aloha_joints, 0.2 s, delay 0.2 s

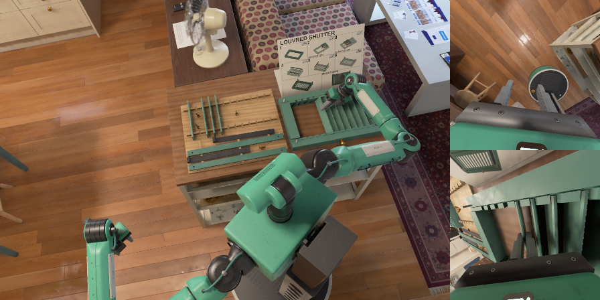R joints 122 127 -120 96 -74 83 10, 282 -664 38, 35 46 -82, -51 -64 -57, 6. L joints 99 81 -78 122 -78 107 42, 424 419 270, 0 0 -100, -1 -100 0, 52. Torso joints 610. Base. Camera -121 289 1504, 38 -28 -88, -73 -67 -10
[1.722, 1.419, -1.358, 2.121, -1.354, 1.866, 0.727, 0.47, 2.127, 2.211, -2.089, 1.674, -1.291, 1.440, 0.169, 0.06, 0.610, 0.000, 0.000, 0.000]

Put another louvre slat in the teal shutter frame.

[1.722, 1.419, -1.358, 2.121, -1.354, 1.865, 0.727, 0.47, 2.126, 2.210, -2.087, 1.676, -1.290, 1.441, 0.172, 0.19, 0.610, 0.000, 0.000, 0.000]
